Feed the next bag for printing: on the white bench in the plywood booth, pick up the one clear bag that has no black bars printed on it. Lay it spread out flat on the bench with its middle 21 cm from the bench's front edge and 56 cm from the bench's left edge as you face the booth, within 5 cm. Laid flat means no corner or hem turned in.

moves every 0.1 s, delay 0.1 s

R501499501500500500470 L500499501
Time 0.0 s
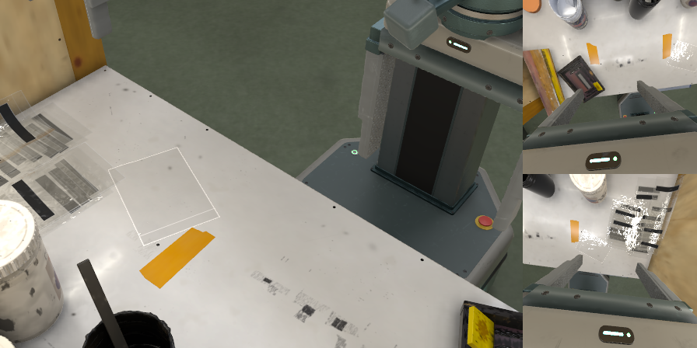C545 R436602422500600500424500565128e442566501 L538603348500600500424500565128e620549365

R505506500500502500500e500499499
R513518497500505500500e499499501
R522533494500508500500e499501503
R529544492500510500500e500501502
R531552491499510500500e502504500
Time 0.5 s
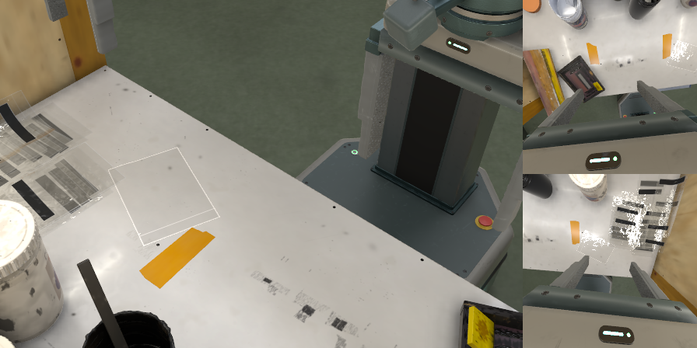C545 R441610420500600500428499570098e441566501 L538603348500600500424500565128e620549365

R531556491499510500500e508513497
R529559492499510499500 L501499502
R526560493500510499500
R522561494499510500500
R517562496499510500500
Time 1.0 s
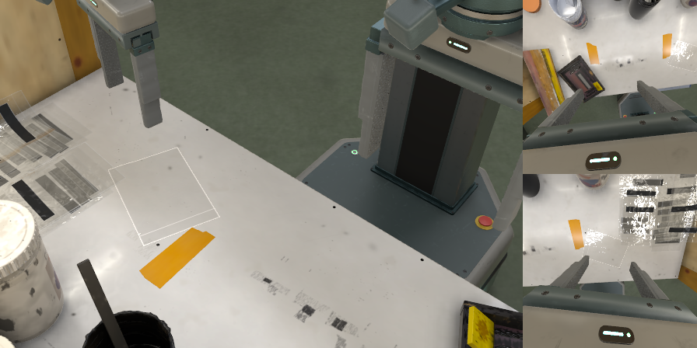C545 R455639416500600501442499581098e448576500 L538603348500600500424500565128e620549365

R513558497499510500500
R507550499499510500500
R504535500499507500500
R501518501
hold
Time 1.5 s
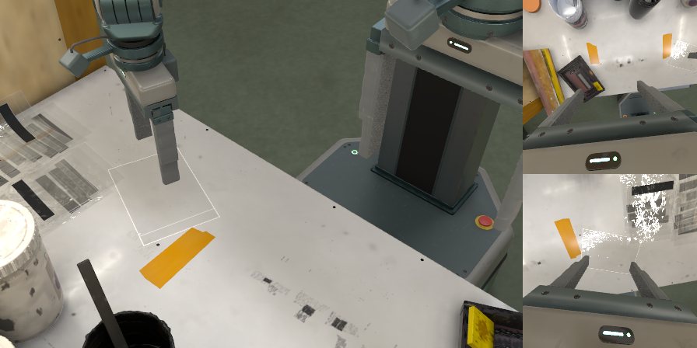C545 R458659415500600500453500588098e455586500 L538603348500600500424500565128e620549365

hold
R501498501500500500500
hold
R501501501
R500511501e503501496
R500522501e507504495
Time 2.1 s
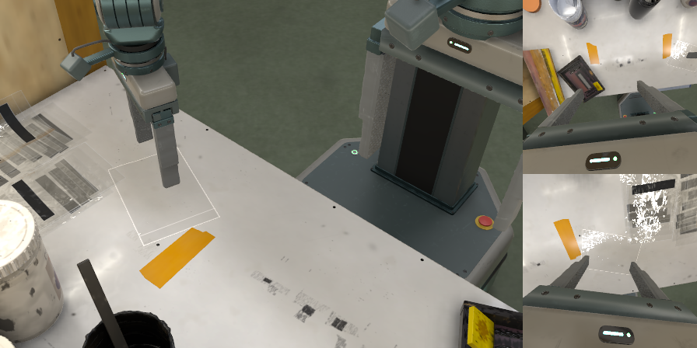C545 R458660414500600500453500588098e455587500 L538603348500600500424500565128e620549365

R500529501e510507494
R501531500e512509494
R500528500
R500523501
R500518501
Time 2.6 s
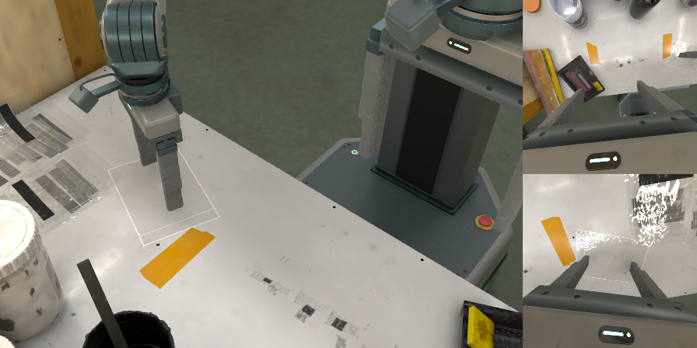C545 R458673414500600500453500588098e459590498 L538603348500600500424500565128e620549365

R500513502
R500507502
R500503502
R500503502500501500500
hold
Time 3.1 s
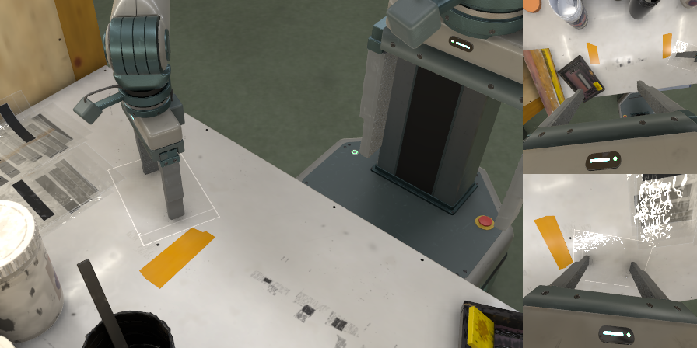C545 R459676414500600500453500588098e461591498 L538603348500600500424500565128e620549365

hold
R500503502500500500490
R500503502500500500490
R500503502500500500490
R500503502500500500490
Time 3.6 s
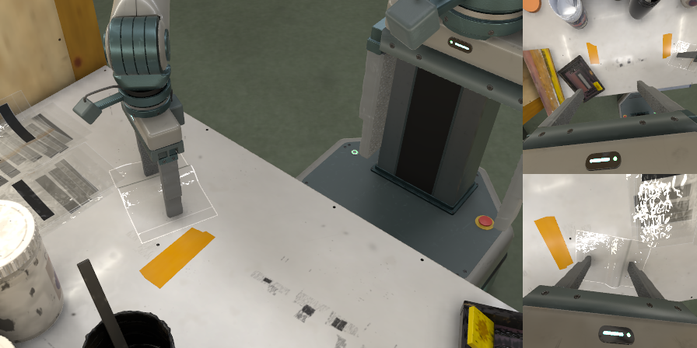C545 R458676414500600500453500588087e461591497 L538603348500600500424500565128e620549365

R500503502500500500490
R500503502500500500490
R500503502500500500490
R500503502500500500490
R500503502500500500490
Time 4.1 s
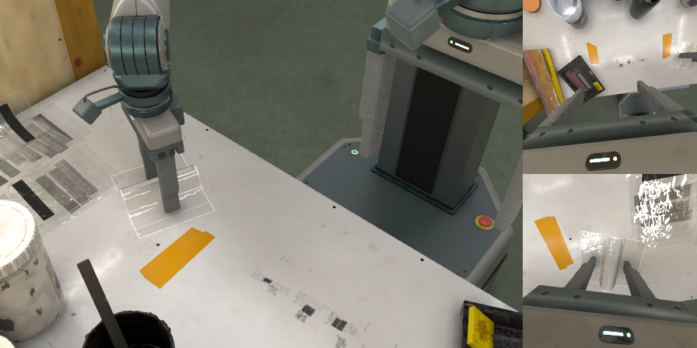C545 R458676414500600500453500588059e461591497 L538603348500600500424500565128e620549365

R501503503500500500490
R501503503500500500490
R501503503500500500490
R500503502500500500490
R500503502500500500490
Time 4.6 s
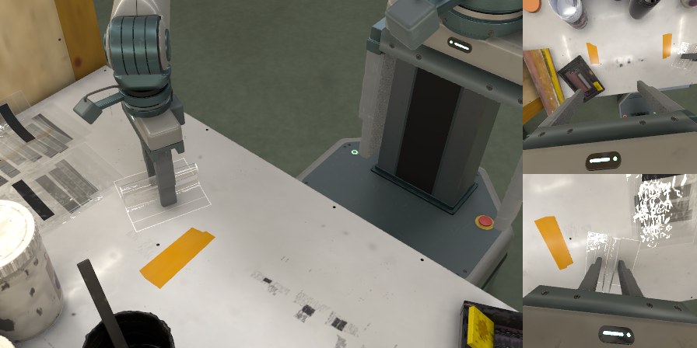C545 R458676414500600500453500588038e461591498 L538603348500600500424500565128e620549365

R500503502500500500490
R500503502500500500490
R500503502500500500490
R500503502500500500493
hold
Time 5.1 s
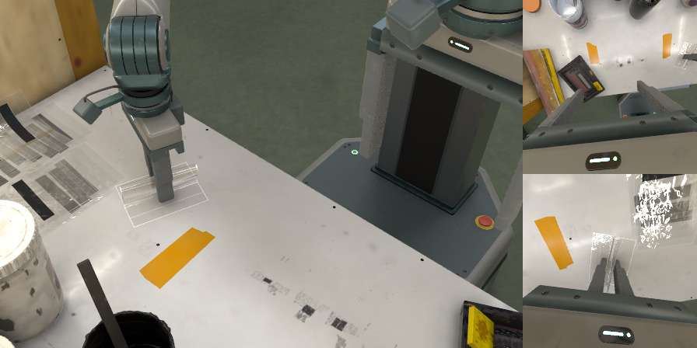C545 R458676414500600500453500588012e461591497 L538603348500600500424500565128e620549365

hold
R500502503500500500497
R500501503
R500500502500500500503
hold
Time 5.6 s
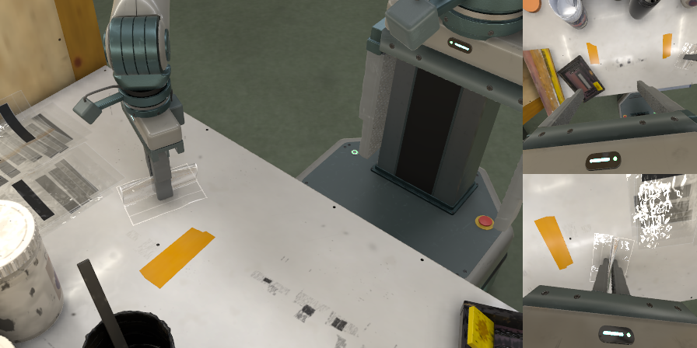C545 R458676414500600500453500588009e460591498 L538603348500600500424500565128e620549365

hold
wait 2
R501491502
R501480501
R503465498
R506456494
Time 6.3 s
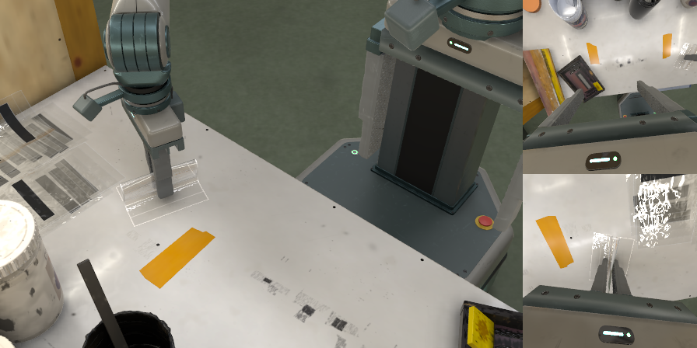C545 R459674414500600500453500588012e460591498 L538603348500600500424500565128e620549365

R512457488
R514463484
R512477488
R506489495
hold
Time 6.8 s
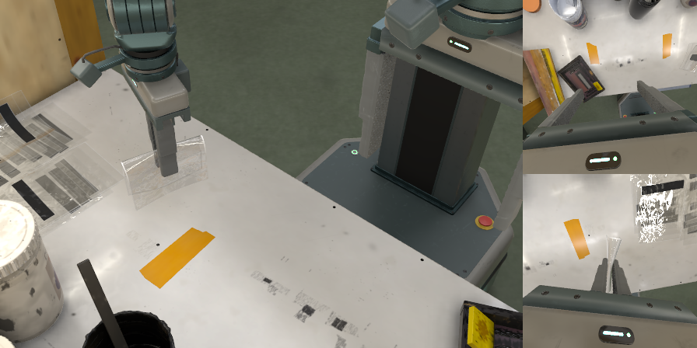C545 R463657409500600500453500588012e458585494 L538603348500600500424500565128e620549365

hold
hold
hold
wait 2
R501499502
hold
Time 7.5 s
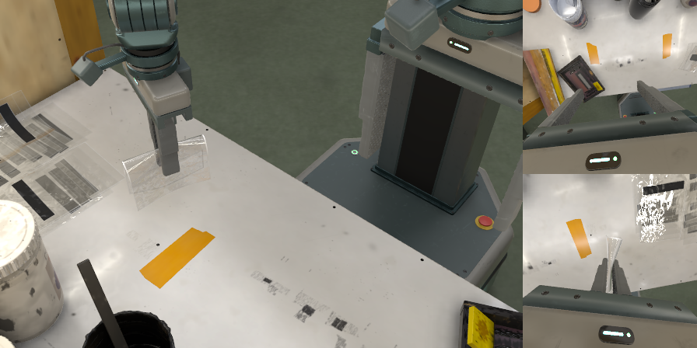C545 R463657408500600500453500588012e458585494 L538603348500600500424500565128e620549365

hold
hold
R507496493497493501500e500496495
R514494484495487503500
R522492475493482505500
R527492470493481505500
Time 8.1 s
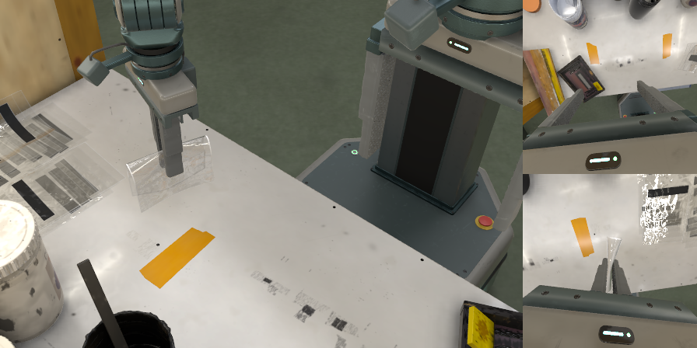C545 R466656405498600496444502583012e459584492 L538603348500600500424500565128e620549365

R531492465492480505500
R533492462492480505500
R534494461492480505500
R534494460493480505500e522493472
R534496460493481505500e522491472
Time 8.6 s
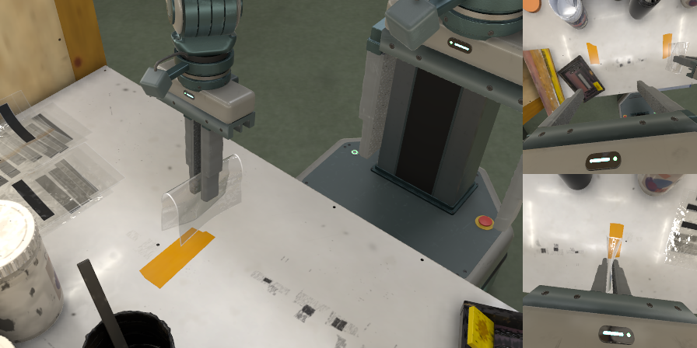C545 R481653389493598483422505562012e467583482 L538603348500600500424500565128e620549365

R534497460492481505500
R535499460492481505500
R535502461492480505500
R534505461492480505500
R532511463492480505500
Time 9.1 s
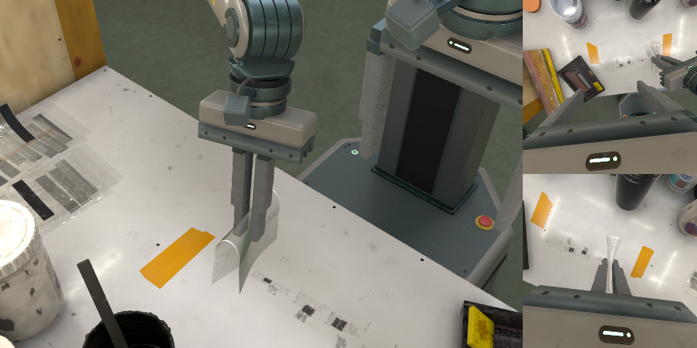C545 R495653372493596472407504538012e476581473 L538603348500600500424500565128e620549365

R528519468492480505500
R522527476492482504500
R514531486495487503500
R507530494497494501500
R502525499
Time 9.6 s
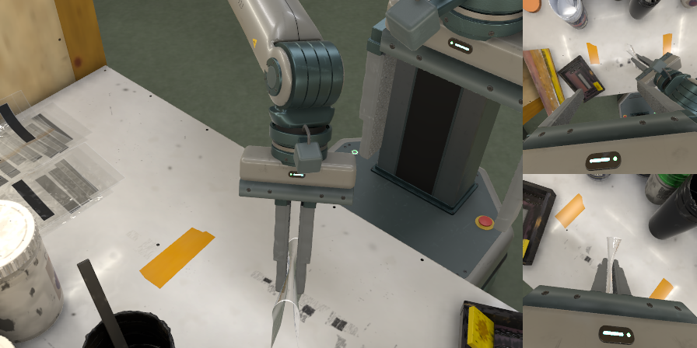C545 R507664358496592460400500509012e490583466 L538603348500600500424500565128e620549365

R500520502
R500510501
hold
R500500502
hold
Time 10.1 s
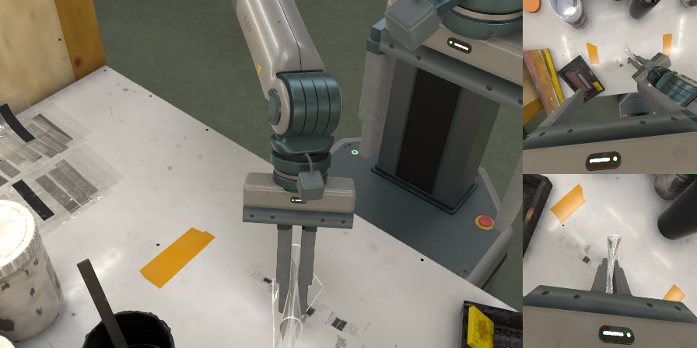C545 R508670357497591459400500508012e494585466 L538603348500600500424500565128e620549365

hold
R500498502
hold
hold
R500497502
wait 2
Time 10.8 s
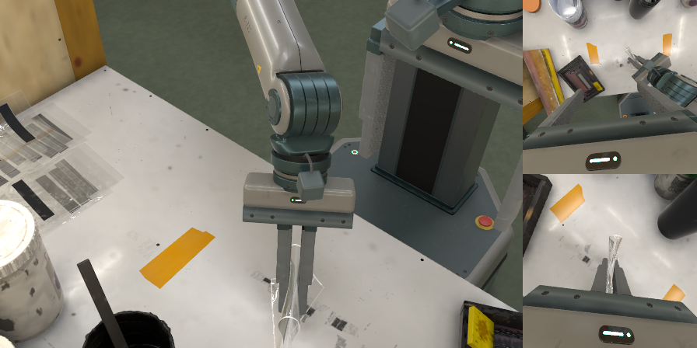C545 R507671358497591459400500508012e493585466 L538603348500600500424500565128e620549365

hold
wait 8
R500499502500500500540
R500499502500500500540
R500498502500500500540
R501498501500500500540
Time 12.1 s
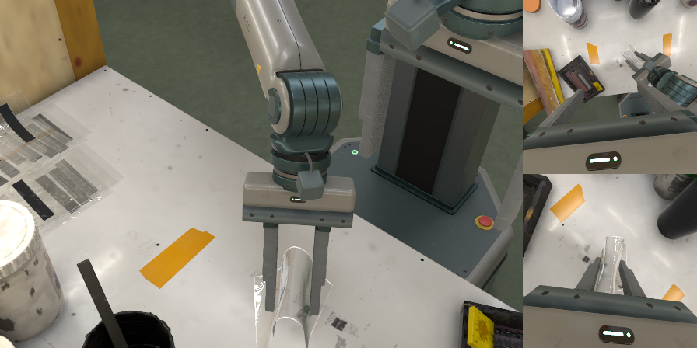C545 R507670358497591460400500508066e493585466 L538603348500600500424500565128e620549365

R500498501500500500540
R500498501499500500536
hold
R500499503
R500494503500500500500
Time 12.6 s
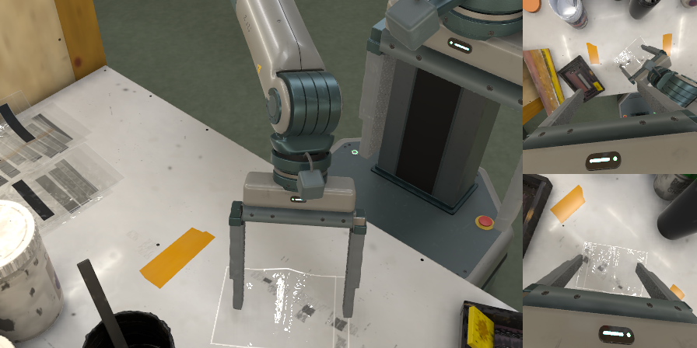C545 R507670357497591459400500508128e493586466 L538603348500600500424500565128e620549365

R501480504e490491498
R501464506
R501451513
R502446521
R503445530
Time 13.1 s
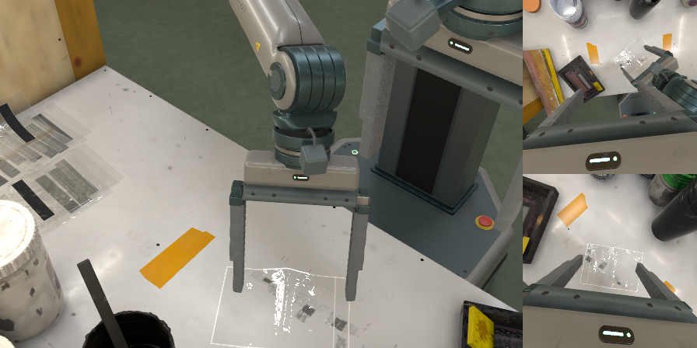C545 R508660359496591459400500509128e486583468 L538603348500600500424500565128e620549365

R504451536
R505461537e470493517
R504472532
R503484520
hold
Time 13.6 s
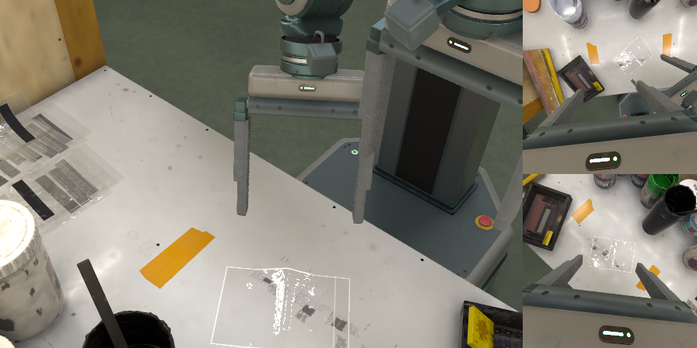C545 R509640374496591459400500509128e469579476 L538603348500600500424500565128e620549365

hold
hold
hold
hold
hold
R499499501
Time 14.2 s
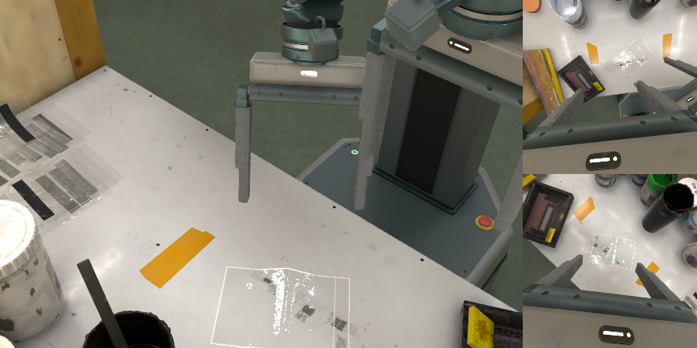C545 R510639375497591459400500509128e469579476 L538603348500600500424500565128e620549365

hold
hold
hold
hold
hold
hold
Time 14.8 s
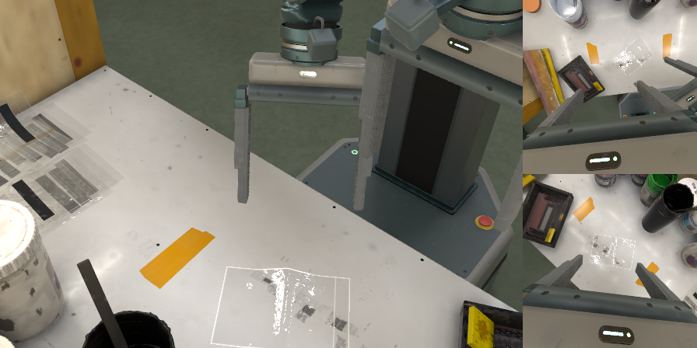C545 R509639375497591459400500508128e469579476 L538603348500600500424500565128e620549365

hold
hold
hold
hold
hold
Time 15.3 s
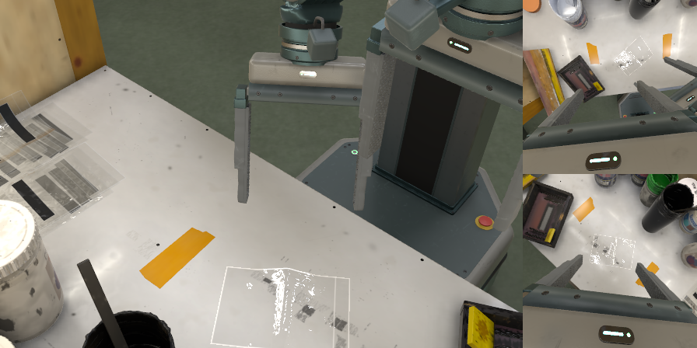C545 R509639375497591459400500508128e469579476 L538603348500600500424500565128e620549365

done
